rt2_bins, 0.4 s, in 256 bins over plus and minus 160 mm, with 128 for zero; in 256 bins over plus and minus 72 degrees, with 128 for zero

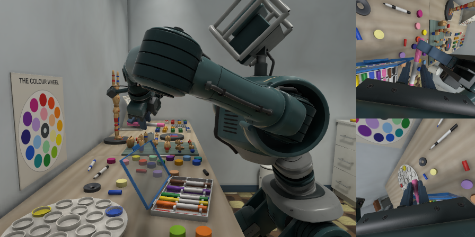R 437 -72 214, 50 46 -73, -29 -71 -64, 14. L 390 -42 217, -2 -67 -74, -28 -71 65, 26. Base. Camera 289 728 331, -1 -99 -13, -100 1 1

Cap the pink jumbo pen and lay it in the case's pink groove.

0 124 127 125 126 128 128 255 131 140 139 130 129 128 188 128 128 128
